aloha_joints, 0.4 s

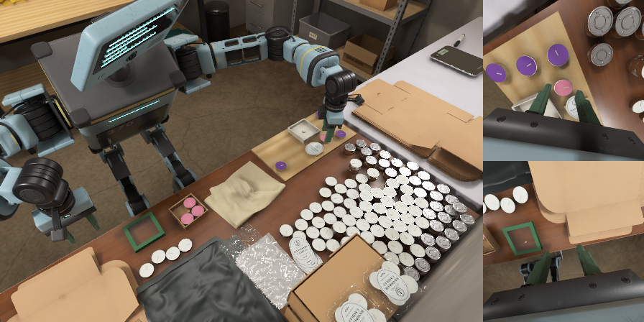R joints 150 58 -96 117 -74 97 -122, 464 -275 121, 0 -1 -100, 1 -100 1, 50. L joints 145 69 -107 79 96 -91 61, 544 531 46, -1 0 -100, 79 -62 -1, 46. Torso joints 226. Base. Camera 988 -159 789, -53 38 -76, 60 80 -2
[2.536, 1.201, -1.871, 1.382, 1.681, -1.588, 1.073, 0.42, 2.619, 1.015, -1.671, 2.036, -1.285, 1.691, -2.123, 0.46, 0.226, 0.000, 0.000, 0.000]

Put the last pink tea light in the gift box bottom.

[2.501, 1.205, -1.872, 1.387, 1.675, -1.552, 1.075, 0.42, 2.619, 1.015, -1.671, 2.036, -1.285, 1.691, -2.123, 0.46, 0.226, 0.000, 0.000, 0.000]
